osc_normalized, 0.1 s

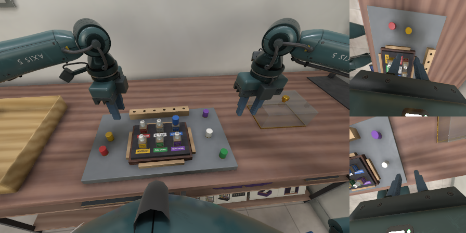R 425 -261 157, 0 0 -100, 0 -100 0, 34. L 465 127 157, 1 0 -100, 99 -13 1, 34. Base. Camera 110 -8 476, 70 -7 -71, -10 -99 0

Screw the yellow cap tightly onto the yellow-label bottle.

[0.000, 0.000, 0.000, 0.000, 0.000, 0.000, 0.38, -0.004, 0.084, -0.082, -0.015, -0.005, 0.263, 0.39, 0.000, 0.000, 0.000]
